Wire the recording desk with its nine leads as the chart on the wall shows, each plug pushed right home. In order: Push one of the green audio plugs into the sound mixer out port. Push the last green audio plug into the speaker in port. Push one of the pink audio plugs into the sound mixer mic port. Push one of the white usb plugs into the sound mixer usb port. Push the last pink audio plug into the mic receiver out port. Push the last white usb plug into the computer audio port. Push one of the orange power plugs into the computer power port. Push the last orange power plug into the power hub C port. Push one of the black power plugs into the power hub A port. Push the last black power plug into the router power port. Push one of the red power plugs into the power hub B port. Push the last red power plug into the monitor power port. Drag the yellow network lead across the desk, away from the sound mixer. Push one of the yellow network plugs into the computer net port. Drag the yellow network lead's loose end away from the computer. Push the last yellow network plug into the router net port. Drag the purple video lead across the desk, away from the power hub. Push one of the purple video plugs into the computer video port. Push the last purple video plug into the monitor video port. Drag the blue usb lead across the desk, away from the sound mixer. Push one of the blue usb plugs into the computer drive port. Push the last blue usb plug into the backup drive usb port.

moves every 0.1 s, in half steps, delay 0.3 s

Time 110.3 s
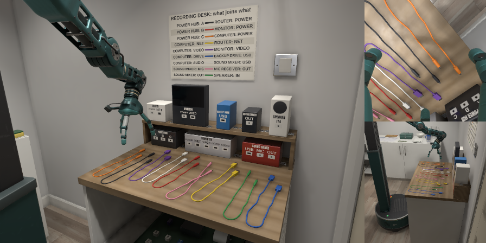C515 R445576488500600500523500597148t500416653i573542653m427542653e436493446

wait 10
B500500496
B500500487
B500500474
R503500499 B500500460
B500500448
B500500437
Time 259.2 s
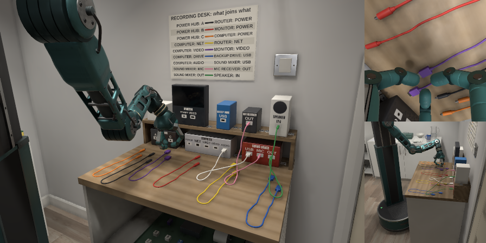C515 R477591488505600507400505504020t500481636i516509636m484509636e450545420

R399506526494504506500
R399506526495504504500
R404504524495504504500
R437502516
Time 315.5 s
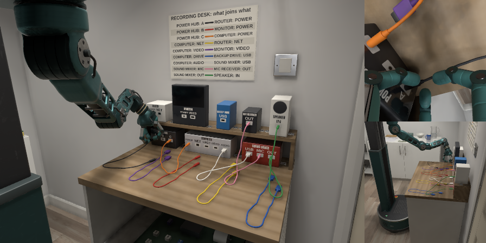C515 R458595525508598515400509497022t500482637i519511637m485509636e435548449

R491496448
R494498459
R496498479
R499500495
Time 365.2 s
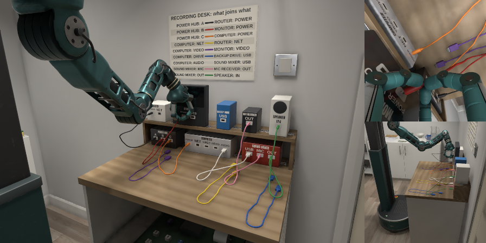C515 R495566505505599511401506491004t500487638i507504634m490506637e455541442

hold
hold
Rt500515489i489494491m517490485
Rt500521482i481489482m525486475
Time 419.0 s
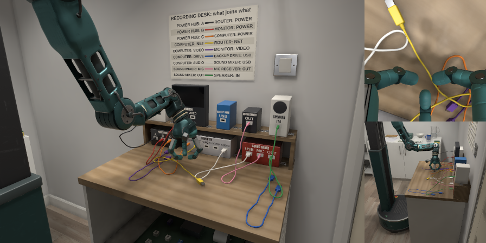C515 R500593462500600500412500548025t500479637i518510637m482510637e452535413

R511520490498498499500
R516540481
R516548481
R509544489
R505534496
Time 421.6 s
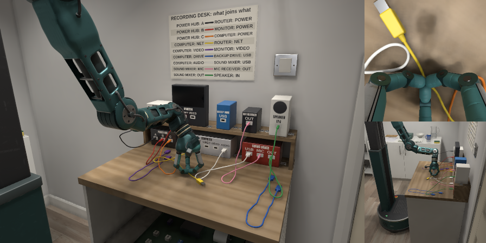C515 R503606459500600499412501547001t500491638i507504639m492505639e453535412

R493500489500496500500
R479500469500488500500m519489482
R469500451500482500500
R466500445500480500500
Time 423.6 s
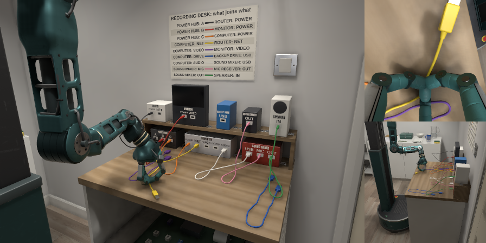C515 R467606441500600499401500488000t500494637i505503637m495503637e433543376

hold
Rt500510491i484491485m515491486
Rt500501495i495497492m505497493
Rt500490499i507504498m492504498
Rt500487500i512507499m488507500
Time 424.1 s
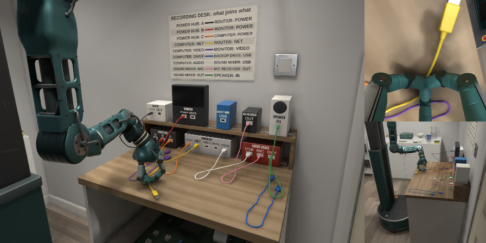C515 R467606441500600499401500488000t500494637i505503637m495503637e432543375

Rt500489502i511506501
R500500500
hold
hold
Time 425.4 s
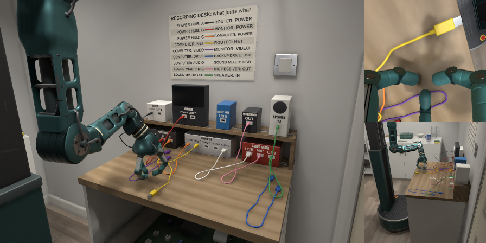C515 R467599441500600500401500488024t500480637i518510636m482510636e433543376

R501486522
R500496504
hold
hold
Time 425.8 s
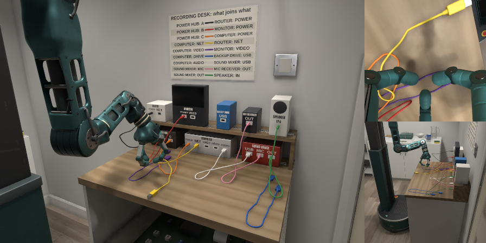C515 R467591452500600499401500488024t500480637i518510636m482510636e435543386

hold
R499500502
B500500498
R497500501500498500500 B500500497
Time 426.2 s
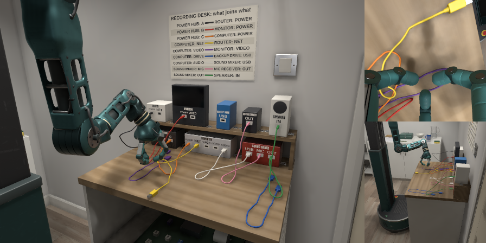C515 R467591452500600499401500488024t500480637i518510636m482510636e435543386

B500500495
R497500501 B500500495
R496500502 B500500494
R493500503500498500500 B500500493
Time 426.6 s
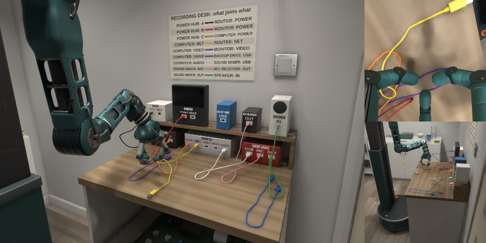C515 R467591452500600499401500488024t500480637i518510636m482510636e435543386

R492500505 B500500491
R492500505500498500500 B500500490
R491500504500496500500 B500500490
R488500504 B500500489
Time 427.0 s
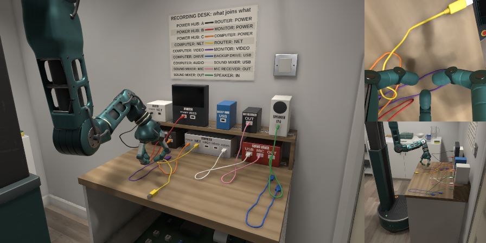C515 R468591451500600499401500488024t500480637i518510636m482510636e436543386

R487500506500496500500 B500500488
R487500506500496500500 B500500487
R487500506500494500500 B500500487
R484500507 B500500485
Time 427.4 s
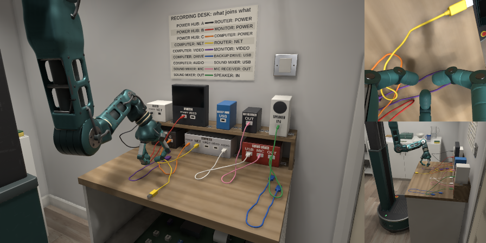C515 R468591451500600499401500489024t500480637i518510636m482510636e436543386

R483500509500494500500 B500500484
R483500509500494500500 B500500484
R480500509500494500500 B500500483
R480500509499494502500 B500500482
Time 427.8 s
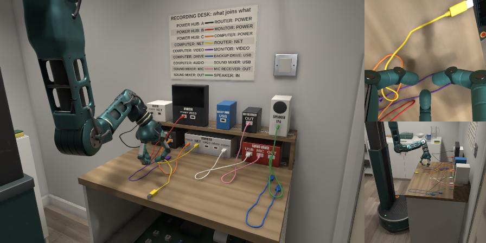C515 R469591451500600499401500490024t500480637i518510636m482510636e437543386

R480500509499494502500 B500500481
R479500511500492500500 B500500481
R477500512500492500500 B500500480
R477500512500492500500 B500500479
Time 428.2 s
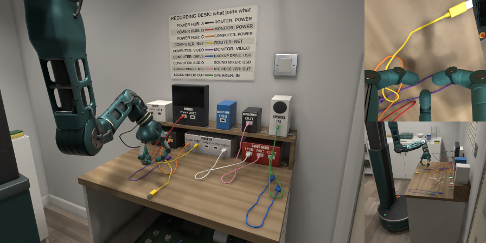C515 R469591451500600499400500490024t500480637i518510636m482510636e438543386

R477500512502492501500 B500500478
R474500512502492501500 B500500478
R474500512500492500500 B500500478
R473500514500492500500 B500500477
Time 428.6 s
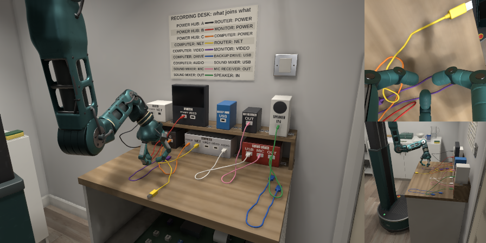C515 R470591450500600499400500491024t500480637i518510636m482510636e439543386

R473500514500492500500 B500500476
R473500514500490500500 B500500475
R471500513500490500500 B500500476
R470500515500490500500 B500500475
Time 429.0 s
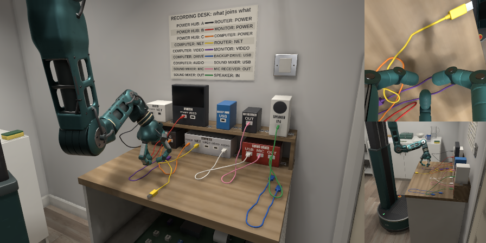C515 R470591450500600499400500491024t500480637i518510636m482510636e440543385

R470498515499490502500 B500500475
R470498515501490503500 B500500474
R468500514502490501500 B500500474
R468502514500490500500 B500500474
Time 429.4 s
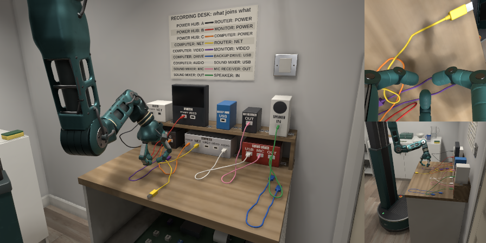C515 R470591450501600499400501491024t500480637i518510636m482510636e441543385

R468500514500490500500 B500500473
R469500517500490500500 B500500473
R469500517500490500500 B500500473
R466500517500490500500 B500500474
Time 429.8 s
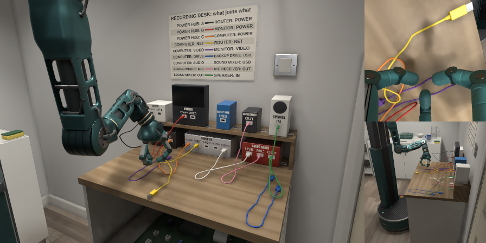C515 R470591450500600499400500491024t500480637i518510636m482510636e442543384

R466500517502488501500 B500500473
R466500517501488503500 B500500473
R467500516499490502500 B500500473
R469498517500490500500 B500500474
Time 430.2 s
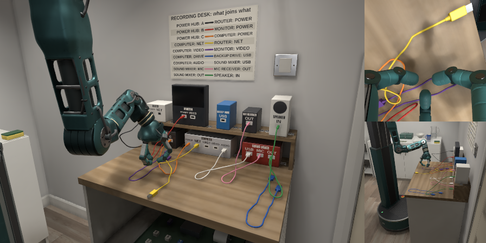C515 R470591450501600499400501492024t500480637i518510636m482510636e443543384

R467500516500490500500 B500500473
R467500516500490500500 B500500473
R467500516500490500500 B500500473
R467500516500488500500 B500500474
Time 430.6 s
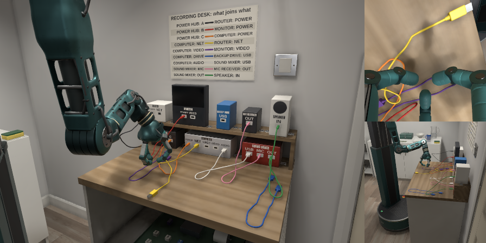C515 R471591450500600499400500492024t500480637i518510636m482510636e444543384

R467500516501488503500 B500500474
R467500516501490503500 B500500475
R469500517500490500500 B500500475
R469500517500490500500 B500500475
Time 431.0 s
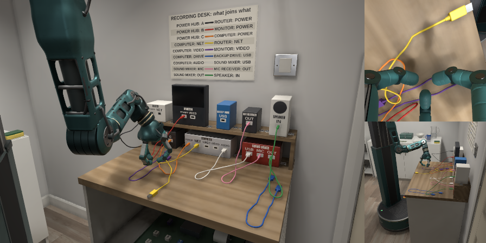C515 R470591450501600499400501492024t500480637i518510636m482510636e444543384

R469500517500490500500 B500500475
R468500514500490500500 B500500476
R470500515500490500500 B500500477
R470500515502490501500 B500500477
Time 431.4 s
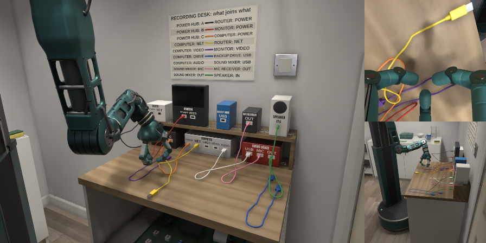C515 R470591450500600499400500492024t500480637i518510636m482510636e445542384

R471500513502490501500 B500500478
R471500513500490500500 B500500478
R473500514500492500500 B500500479
R473500514499492502500 B500500480
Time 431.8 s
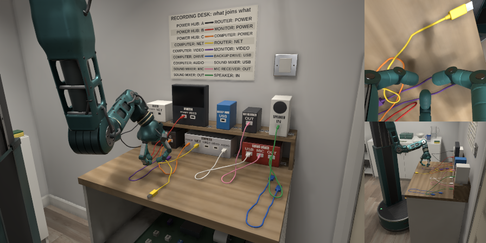C515 R470591450500600499400500491024t500480637i518510636m482510636e445542384

R474500512499492502500 B500500481
R474500512500492500500 B500500481
R477500512500492500500 B500500481
R478498510500492500500 B500500482
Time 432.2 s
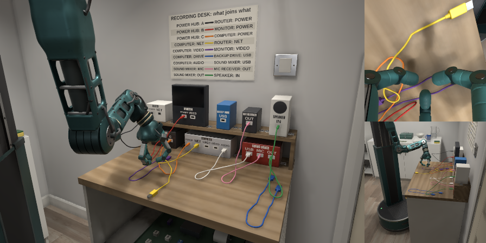C515 R469591451500600499400500491024t500480637i518510636m482510636e446542384

R478498510500492500500 B500500483
R478500510502492501500 B500500484
R479500511502494501500 B500500485
R480500509500494500500 B500500486
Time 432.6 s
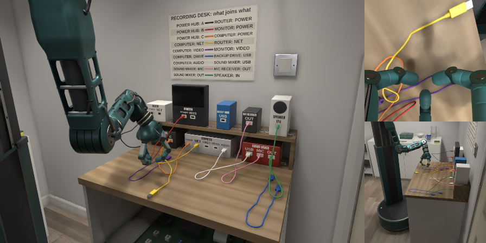C515 R469591451500600499400500490024t500480637i518510636m482510636e446542384

R480500509500494500500 B500500487
R483500509500494500500 B500500488
R483500509500494500500 B500500489
R486500508500494500500 B500500489
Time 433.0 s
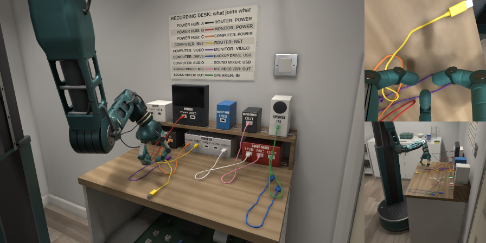C515 R469591451500600499401500490024t500480637i518510636m482510636e446542384

R487500506 B500500490
R487500506499496502500 B500500491
R487500506499496502500 B500500493
R488500504500496500500 B500500494
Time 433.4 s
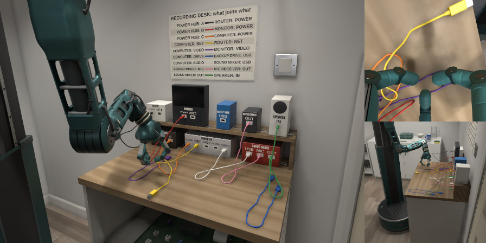C515 R468591451501600499401500489024t500480637i518510636m482510636e446542384

R491500504 B500500495
R491500504500498500500 B500500495
R493500503500498500500
R495500501500498500500 B500500498
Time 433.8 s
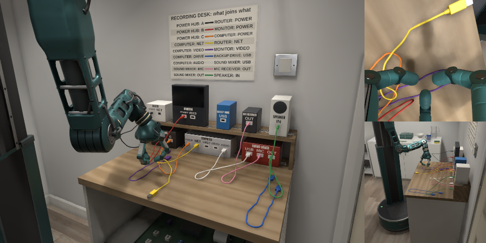C515 R468591452500600499401500488024t500480637i518510636m482510636e446541385

R496500502500498500500
R496500502
hold
R497500501
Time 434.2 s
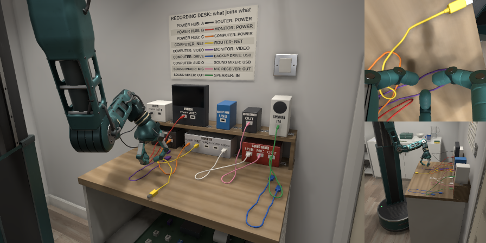C515 R467591452500600499401500488024t500480637i518510636m482510636e446541385

hold
hold
hold
hold
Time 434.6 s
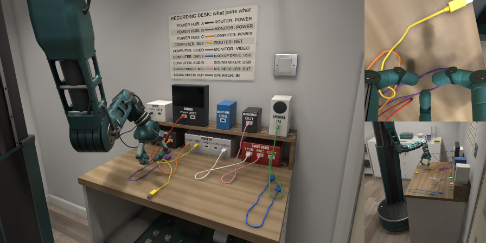C515 R466591452500600499401500488024t500480637i518510636m482510636e445541385

R500502500e500492500
Re499484497
Re499476497
Re499470497
Re499464497
Re501460498
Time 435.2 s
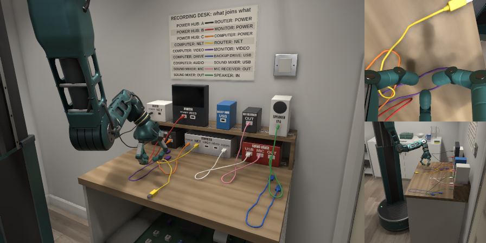C515 R466592452500600499401500488024t500480637i518510636m482510636e445538385

Re500458500
Re499460502
R500498500e501464503
Re499472502
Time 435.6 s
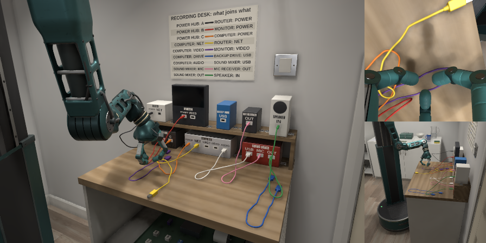C515 R466592452500600499401500488024t500480637i518510636m482510636e445531385

Re499480502
hold
hold
hold
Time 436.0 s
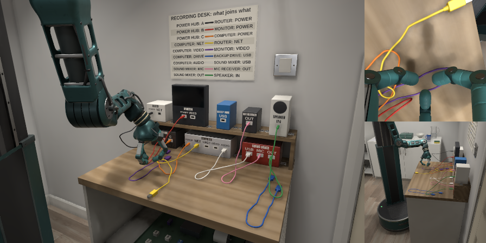C515 R466591452500600499401500487024t500480637i518510636m482510636e445524385

R498502499506514506500t500497500i502501500m498501500
R497508501512526512500
R497510501512534514500t500498500
R499508502512534514500
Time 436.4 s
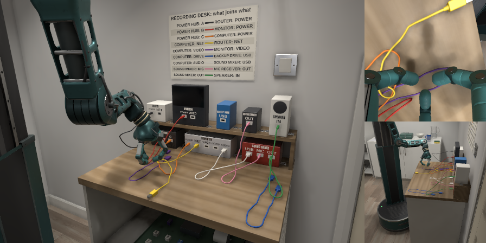C515 R466591452500600499401500488024t500480637i518510636m482510636e446524385

R501506503512536514500
R502506501512536514500
R502506501511536513500
R503504502511534513500
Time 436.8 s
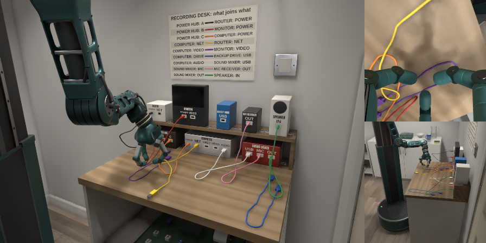C515 R466593453491599510401490511029t500477637i520511636m481511636e447524384

R505502503511536513500
R506502501509536512500
R506502501509536512500
R508502502509536512500
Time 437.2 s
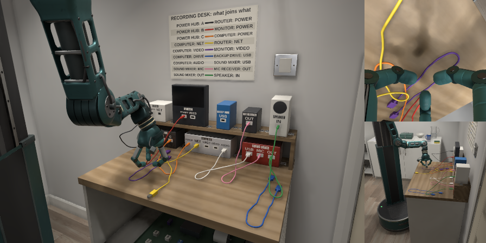C515 R466594454485597521408479534029t500477637i520511636m481511636e448525383

R509502501508536510500
R509502501508536510500
R510502499506536510500
R513502498506538510500
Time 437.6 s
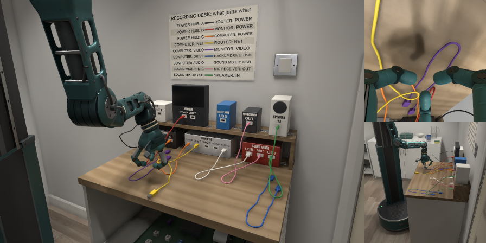C515 R467595454484594531422468555029t500477637i520511636m481511636e448525382

R513502498506538510500
R514502497506536510500
R515500495506536510500
R513500494504538509500
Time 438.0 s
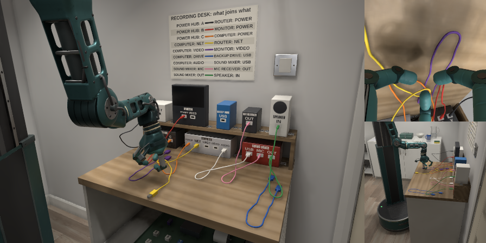C515 R470595454487591539442461571029t500477637i520511636m481511636e449525381

R514502492504538509500
R514502492503536511500
R517502491501536510500
R517500491501536510500
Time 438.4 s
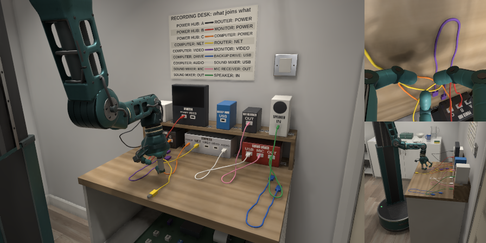C515 R472595454491589545462455581029t500477637i520511636m481511636e450525380

R515500490501538510500
R514502488499538509500
R515502486499536509500
R514502485499536509500
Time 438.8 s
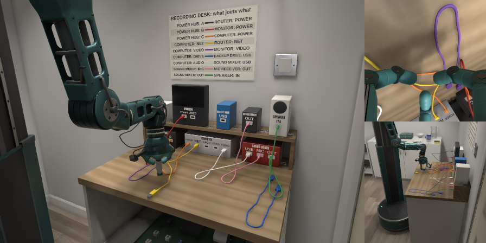C515 R476596452497588548488452587029t500477637i520511636m481511636e450525380

R512502484499536509500
R513504482497536510500
R513504482497536510500
R511502481497536510500
